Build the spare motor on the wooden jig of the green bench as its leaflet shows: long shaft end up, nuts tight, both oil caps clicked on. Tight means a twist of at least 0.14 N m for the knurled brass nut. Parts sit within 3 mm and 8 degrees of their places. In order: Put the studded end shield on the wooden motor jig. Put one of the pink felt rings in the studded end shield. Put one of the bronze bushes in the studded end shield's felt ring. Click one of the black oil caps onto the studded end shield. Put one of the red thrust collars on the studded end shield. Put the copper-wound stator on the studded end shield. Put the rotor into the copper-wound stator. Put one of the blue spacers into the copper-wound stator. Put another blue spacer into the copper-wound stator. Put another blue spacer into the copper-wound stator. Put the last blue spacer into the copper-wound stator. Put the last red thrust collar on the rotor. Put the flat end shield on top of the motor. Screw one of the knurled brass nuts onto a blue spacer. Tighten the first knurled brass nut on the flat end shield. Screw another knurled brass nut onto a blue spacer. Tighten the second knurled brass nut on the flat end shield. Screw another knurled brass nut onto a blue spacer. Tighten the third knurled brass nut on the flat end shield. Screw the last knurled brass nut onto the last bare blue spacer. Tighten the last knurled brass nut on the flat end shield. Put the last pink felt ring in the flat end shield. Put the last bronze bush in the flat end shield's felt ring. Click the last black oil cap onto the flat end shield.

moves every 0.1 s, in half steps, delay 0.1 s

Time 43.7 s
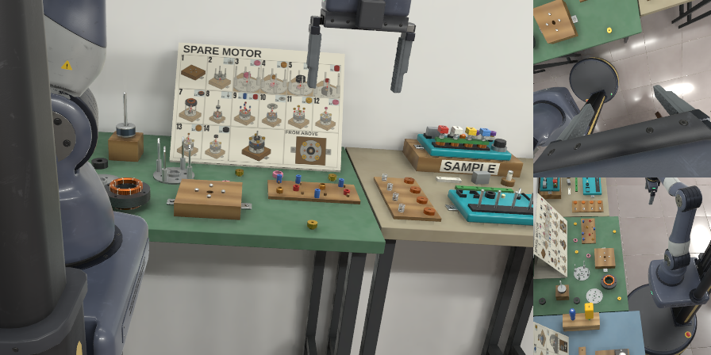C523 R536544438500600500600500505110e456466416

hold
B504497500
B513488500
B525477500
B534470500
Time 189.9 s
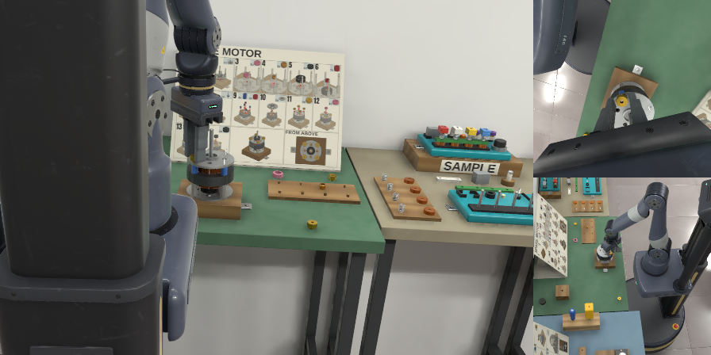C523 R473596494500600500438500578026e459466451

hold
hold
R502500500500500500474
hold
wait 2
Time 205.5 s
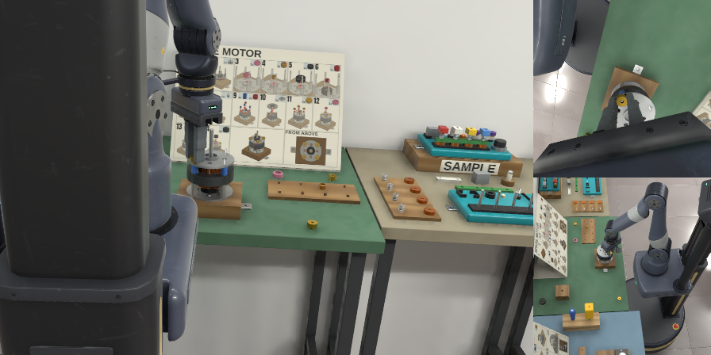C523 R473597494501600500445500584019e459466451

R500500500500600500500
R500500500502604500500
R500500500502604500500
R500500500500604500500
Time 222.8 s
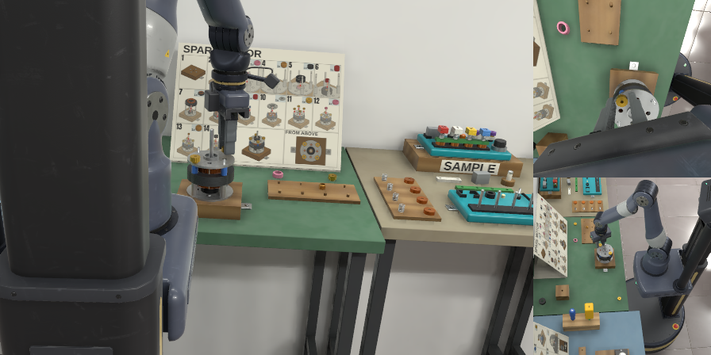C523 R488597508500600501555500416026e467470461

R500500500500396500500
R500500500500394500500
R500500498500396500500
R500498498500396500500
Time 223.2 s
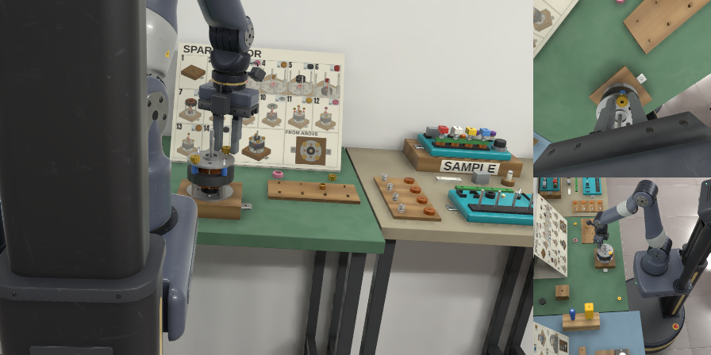C523 R488597508500600501598500480026e467470461

R500498500500396500500
R500500500500396500500
R500500500500394498500
R500500498500394498500
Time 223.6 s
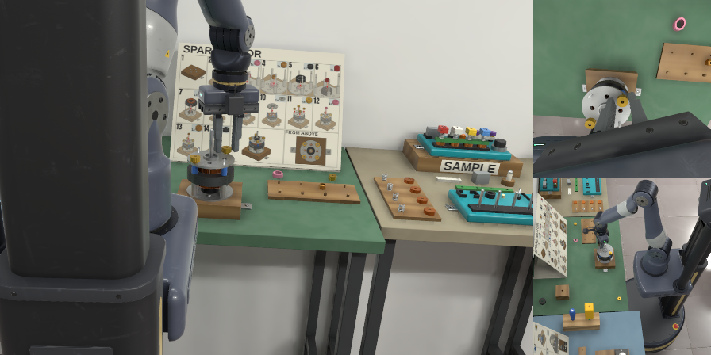C523 R488597508500600501584499555026e467470461

R500500498500396500500
R500500500500396500500
R500500500500396500500
R500500500500396500500
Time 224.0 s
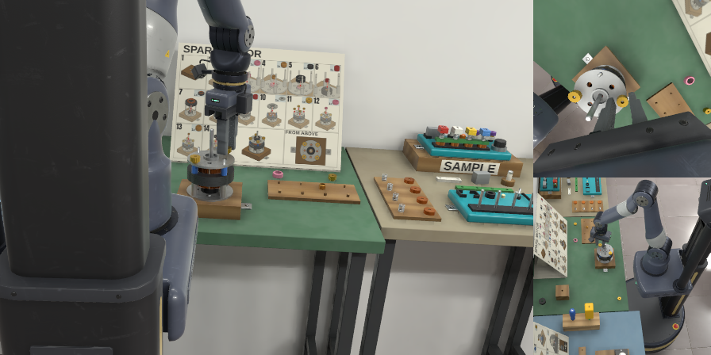C523 R487597508500600501520499598026e467470462

R500500500500396500500
R500500498500394500500
R500500498500420500500
R500498500500462500500
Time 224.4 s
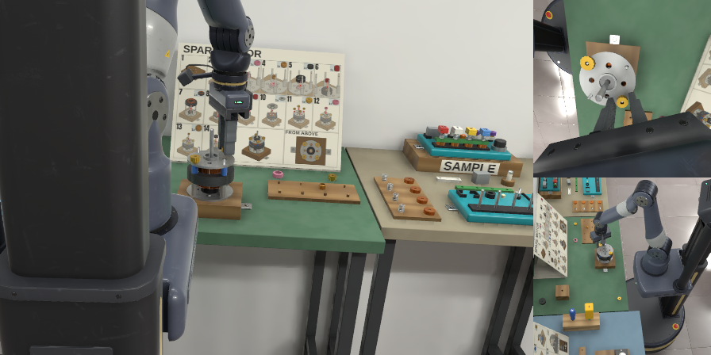C523 R487597508500600500451500587026e467470462

R500498500
hold
hold
R500500500500502500474
hold
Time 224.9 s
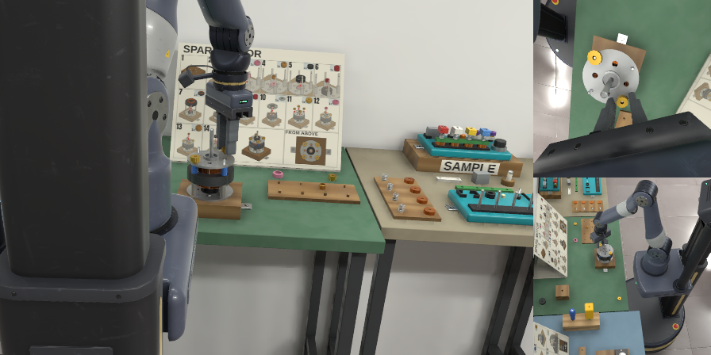C523 R487597508500600500447500585026e467470462

hold
hold
R500500498500522500500
R500500498500564500500
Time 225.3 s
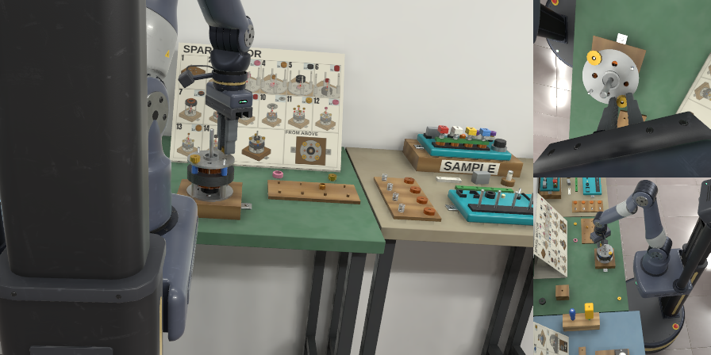C523 R487597508500600500449500586018e467470462

R500500498500594500500
R500500498500604500500
R500500498500606500500
R500500498500604500500
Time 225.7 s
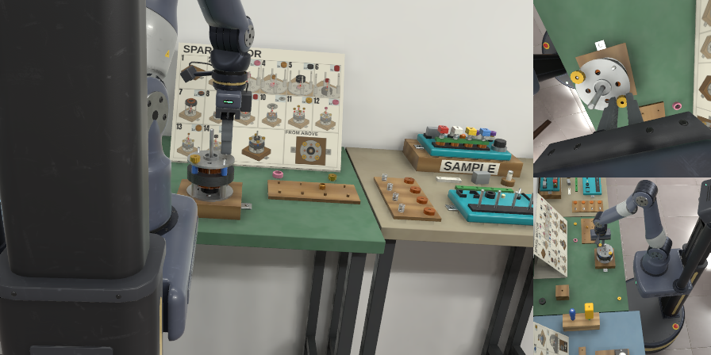C523 R487597508500600500514500599018e467470462

R500500498500606500500
R500500498500604500500
R500500498500604500500
R500500498500604500500
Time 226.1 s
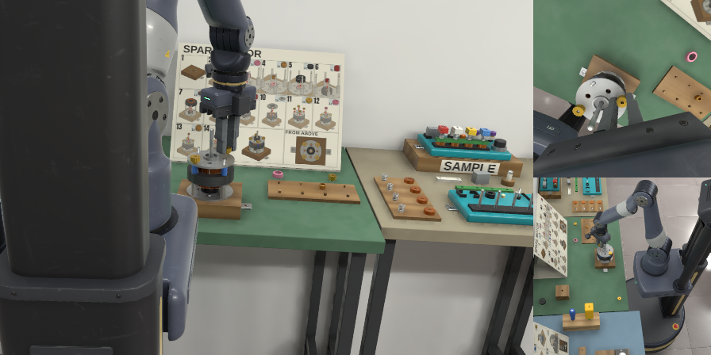C523 R487597508500600501581500559018e467470462

R500500498500604500500
R500500498500602500500
R500500498500602500500
R500500498500604500500
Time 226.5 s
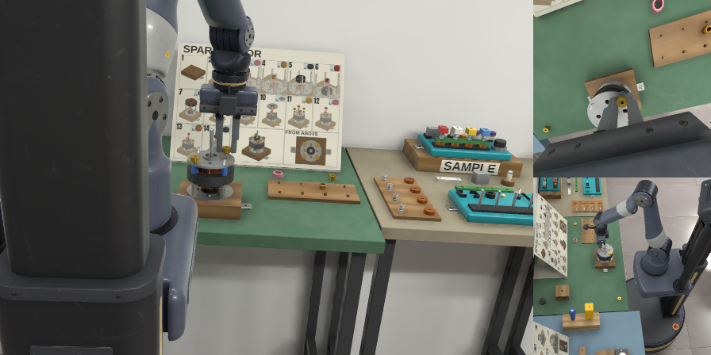C523 R488597508500600501599500486018e467470462

R500500498500606500500
R500500498500604500500
R498500498500604500500
R498500498500604500500
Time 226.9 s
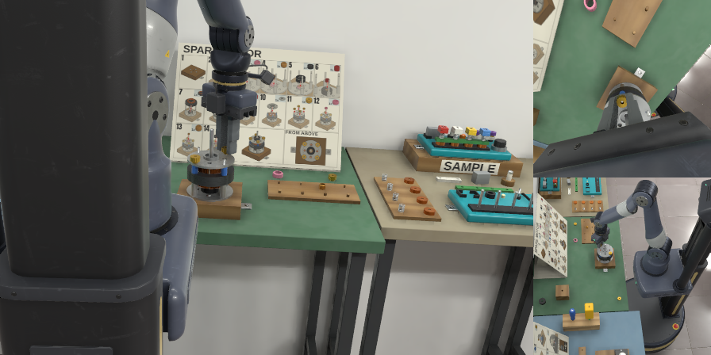C523 R488597508501600501559500419018e467470462

R498500498500604500500
R498500498500606502500
R498500498500604502500
R498500498500604500500
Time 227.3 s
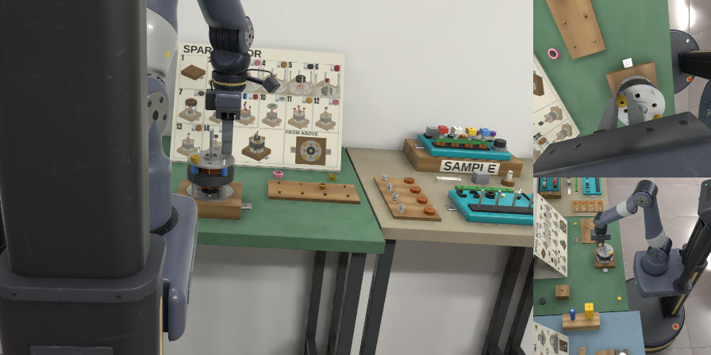C523 R488597508500600500485501401018e467470462

R498500498500602500500
R498500500500604500500
R498500500500604500500
R500500500500604500500
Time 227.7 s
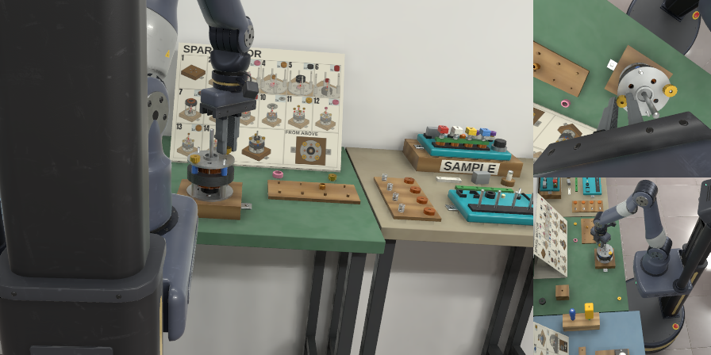C523 R488597508501600500419501441018e467470462

R500500500500604500500
R500500500500604500500
R500500500500580500500
R500500500500540500500
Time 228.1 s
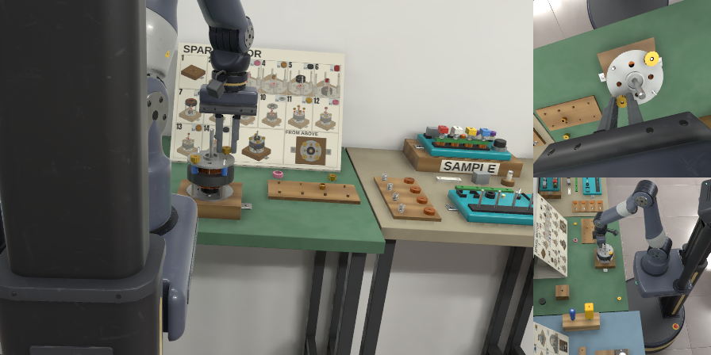C523 R488597508500600500401500513018e467470462

hold
hold
R500500500500498500510
R500500500500498500508
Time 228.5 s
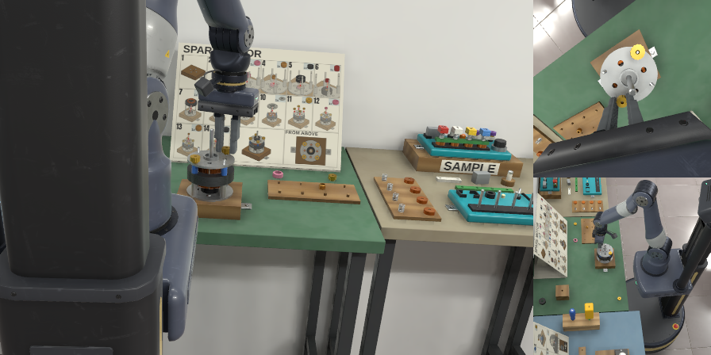C523 R488597508500600500403500523018e467470462

hold
hold
R500498498500494500500
R500498498500458500500
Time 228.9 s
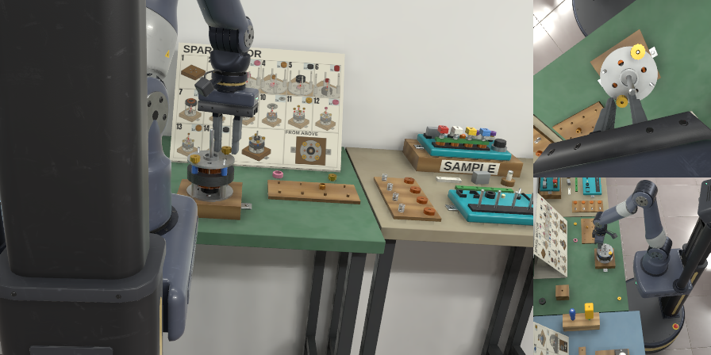C523 R488597508500600500402500521026e467470462

R500500498500418500500
R500500500500400500500
R500500500500394500500
R500500498500396500500
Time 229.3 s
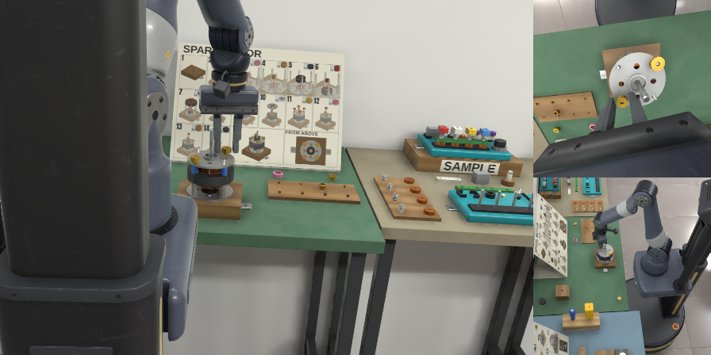C523 R488597508501600500407501462026e467470462

R500500498500396500500
R500500500500398500500
R500498500500396500500
R500500498500396500500
